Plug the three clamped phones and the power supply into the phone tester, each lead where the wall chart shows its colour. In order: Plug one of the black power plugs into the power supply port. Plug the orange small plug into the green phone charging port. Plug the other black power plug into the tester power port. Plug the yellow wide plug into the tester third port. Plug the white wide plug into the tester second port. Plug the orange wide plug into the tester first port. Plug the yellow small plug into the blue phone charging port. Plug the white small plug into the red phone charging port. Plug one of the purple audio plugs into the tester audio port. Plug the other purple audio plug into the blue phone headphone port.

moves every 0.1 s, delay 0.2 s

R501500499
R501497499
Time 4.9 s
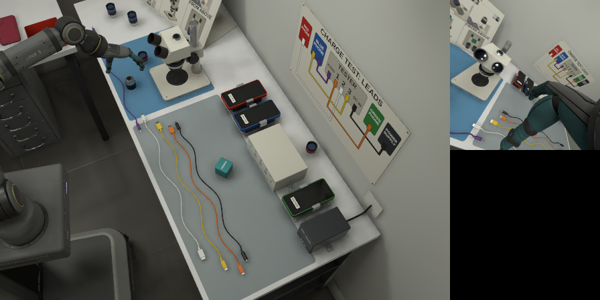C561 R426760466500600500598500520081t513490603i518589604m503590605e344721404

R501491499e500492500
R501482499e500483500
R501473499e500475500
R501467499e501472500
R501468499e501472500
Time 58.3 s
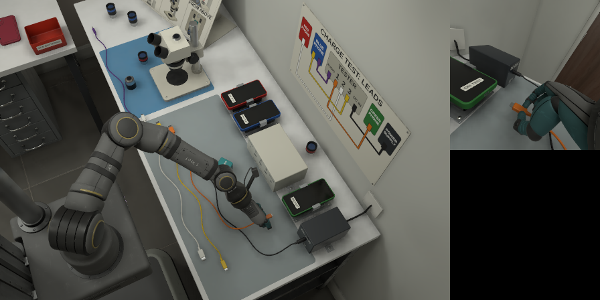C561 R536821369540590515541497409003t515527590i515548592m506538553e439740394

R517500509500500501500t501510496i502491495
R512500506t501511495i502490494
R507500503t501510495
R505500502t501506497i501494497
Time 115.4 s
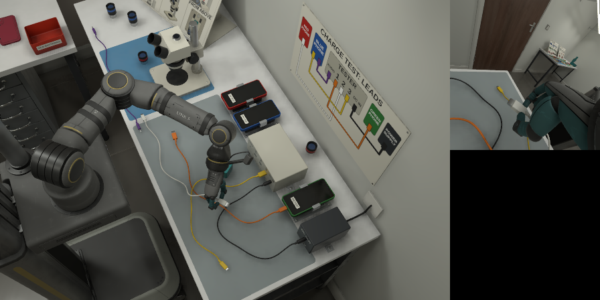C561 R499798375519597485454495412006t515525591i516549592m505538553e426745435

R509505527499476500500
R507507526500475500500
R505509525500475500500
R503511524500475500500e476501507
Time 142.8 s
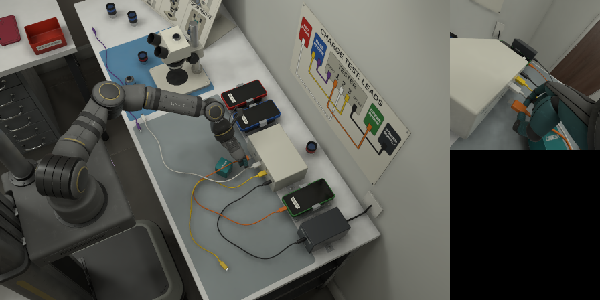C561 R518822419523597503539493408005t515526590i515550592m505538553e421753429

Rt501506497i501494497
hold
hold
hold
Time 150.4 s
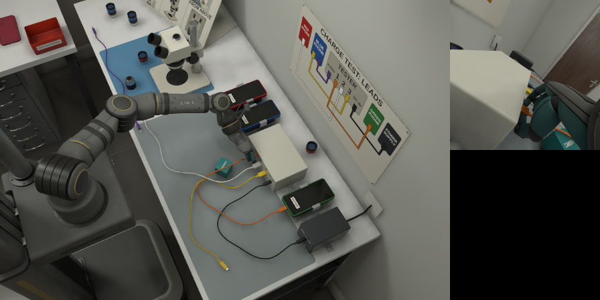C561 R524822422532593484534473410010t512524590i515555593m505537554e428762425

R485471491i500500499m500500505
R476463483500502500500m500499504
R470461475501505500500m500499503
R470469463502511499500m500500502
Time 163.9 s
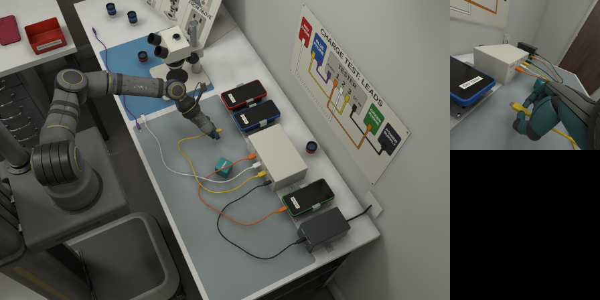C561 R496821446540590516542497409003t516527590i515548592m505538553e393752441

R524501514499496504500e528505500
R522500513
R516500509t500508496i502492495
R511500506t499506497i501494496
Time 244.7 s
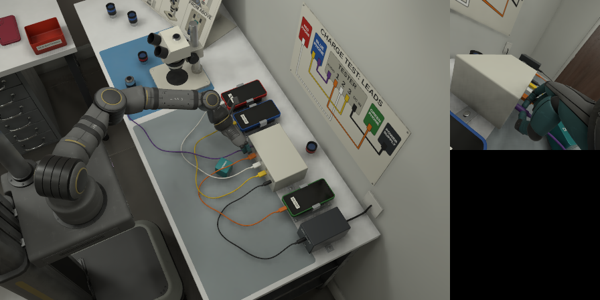C561 R520822430536593497545480413003t514528590i516549593m506538553e420757428

R493481496i500502499m500500505
R487472493t500501500m500500505
R476464491500498500500i500499500m500499504
R465459490500496500500m499499503e450470508
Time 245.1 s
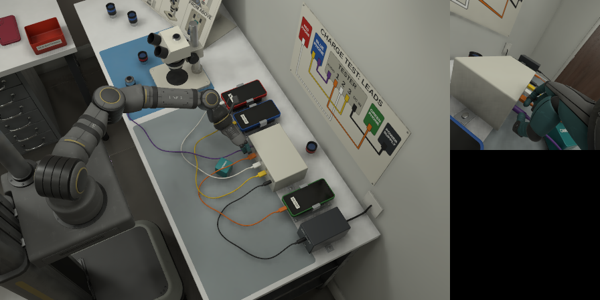C561 R519818430536593497545480413008t515525590i515554592m506537558e417753429

R456466497501490500500
R453478508502484500500m500500501
R454491518503479500500
R457499524503476500500
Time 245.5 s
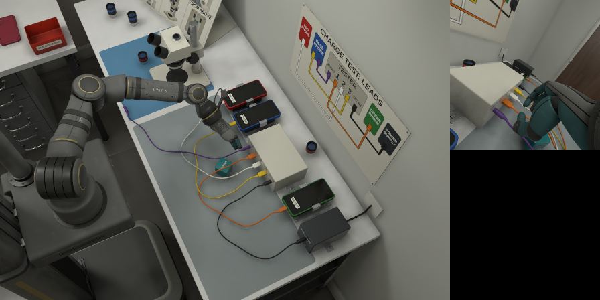C561 R508806428537593500550480416006t514526590i515553592m505536561e400743431

R459501527503475500500
R460502528503475501500
R460502527503475501500
R458503526503475502500
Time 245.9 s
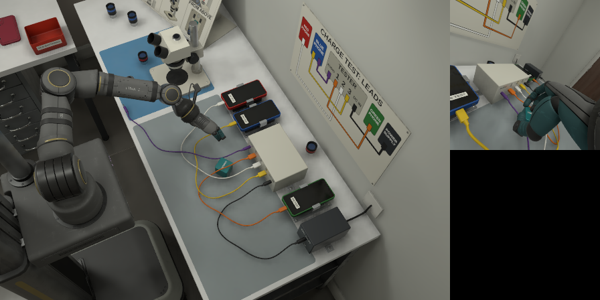C561 R493805437535593513571483432006t514526590i515553592m505536562e385736429

R456503526503475502500
R454503525504475502500
R452503524504475502500
R450503523503475502500
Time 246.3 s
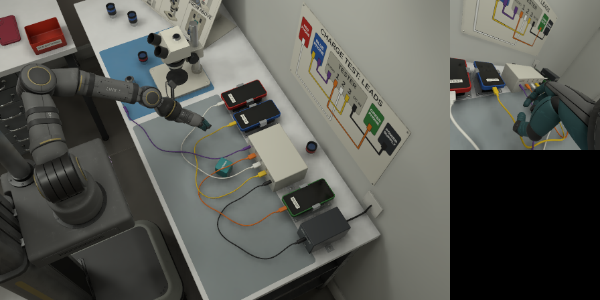C561 R479806446528593526588486454006t514526590i515553592m505536562e377726424

R448502522503475502500
R446502521503475503500
R444503519503475503500
R441503519502475503500
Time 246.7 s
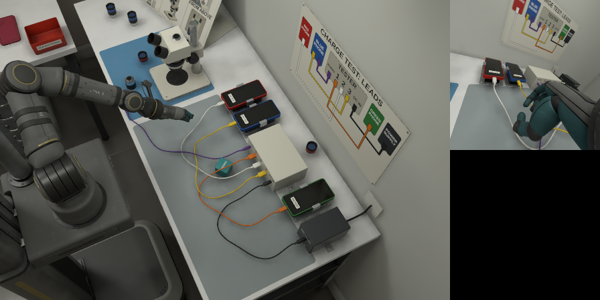C561 R462807455518592536597489480006t514526590i515553592m505536562e372717417

R440503518502475503500
R438503517502475504500
R439503517502475504500
R440503517502476504500
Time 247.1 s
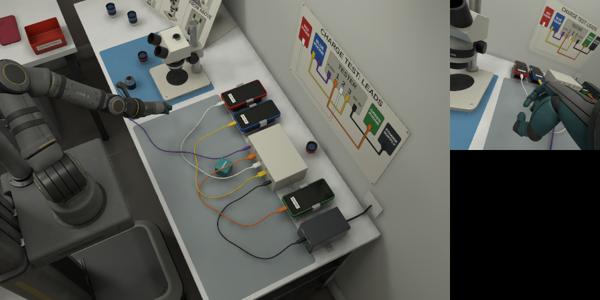C561 R443808461504591541599492508006t514526590i515553592m505536562e370709411

R446508515501478503500
R454515513501481503500
R467522509501486503500
R480527505501491502500
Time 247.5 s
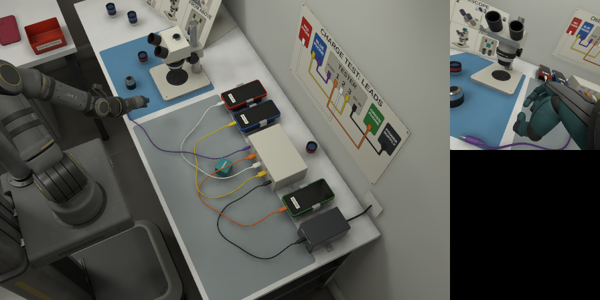C561 R423810467490590541594495534006t514526590i515553592m505536562e370706408

R491525502
R497520500
R500512500
R501506500
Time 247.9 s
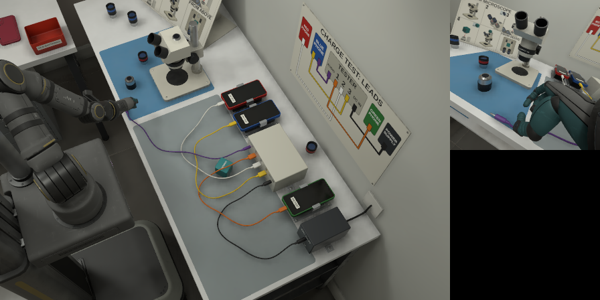C561 R415818469484590541590496543006t514526590i515553592m505536562e370712412

hold
hold
hold
hold
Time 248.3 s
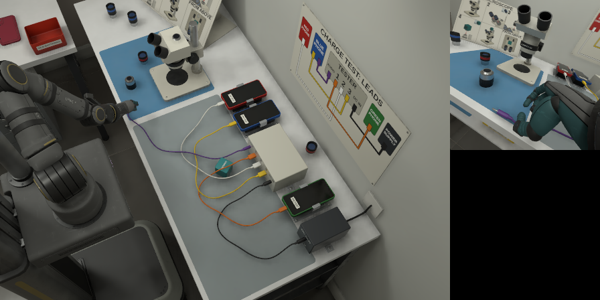C561 R415821469484590541590496544006t514526590i515553592m505536562e370713413

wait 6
R500503502t500498500i500502500
R499507504
R497514509500499501500
R495520513
R495522514
R495522512
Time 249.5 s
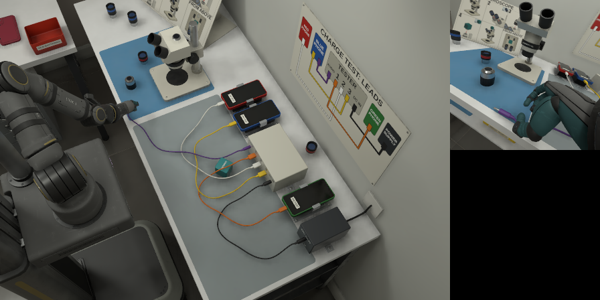C561 R415824471483590541590497544009t514524590i515555592m505536562e369717415

R497516508
R498512505500500500500
R499507503
R499506502
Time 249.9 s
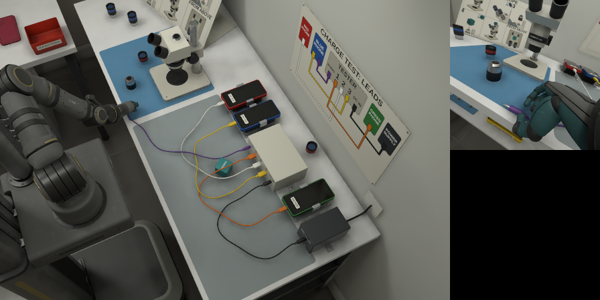C561 R413830475483590541590497544009t514524590i515555592m505536562e369723418

hold
hold
hold
Rt500502501i500497500
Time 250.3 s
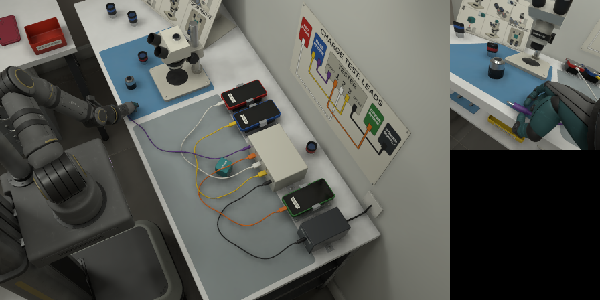C561 R412832476483590541590497544009t514524590i515555592m505536562e368724418

Rt500504501i500495500
Ri500495500
Rt500503500i501495500
Ri501495500
Rt500502500i501495500
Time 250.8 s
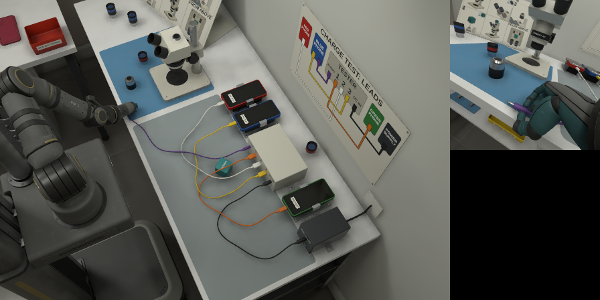C561 R412832476483590540590497544003t515527590i515550592m505536562e368724418

Rt500498500i500499499
Rt500504498i501495497m500500499
Rt501510495i502490493m500500497
Rt501513493i502487491
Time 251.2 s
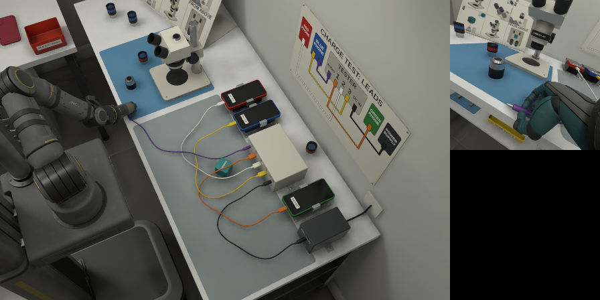C561 R412832476483590541590497544001t515528590i516547592m505536562e368724418

Rt500509495i501492495m500500497
Rt500504498i501496498m500500497
hold
Rt500505498m500500497
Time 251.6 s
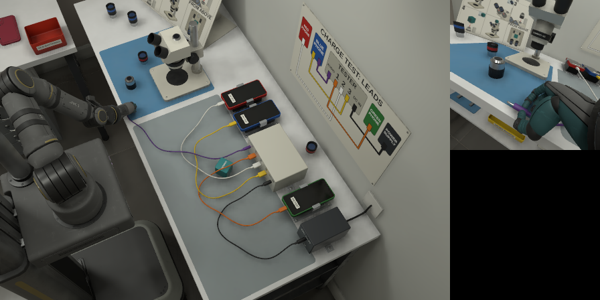C561 R412832476483590541590497544000t516528590i518545591m506537558e368724418

Rt500507498i500494498
hold
Rt500507497m500500498
R501497500t500510495i501491495m500501498
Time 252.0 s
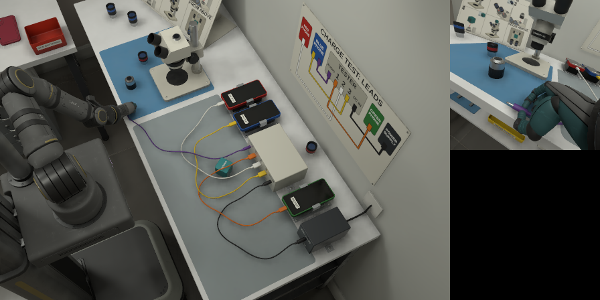C561 R412832476483590541590497544000t515528590i516545591m506537555e368724418

R501492500t501511494i502490494
R503483499t501510495i500491495m500501499
R506472497t501507496i498494496
R514463493
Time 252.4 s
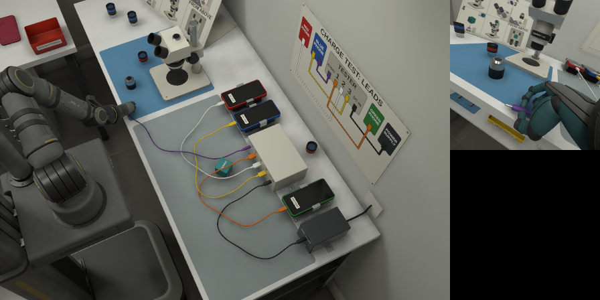C561 R412831476483590541590497544000t515528590i518545592m506537553e369722418

R525456487t501507497
R536453482499502501500
R543454478499505502500t501508496i501493496
R546461477498511503500t501509495i501492495
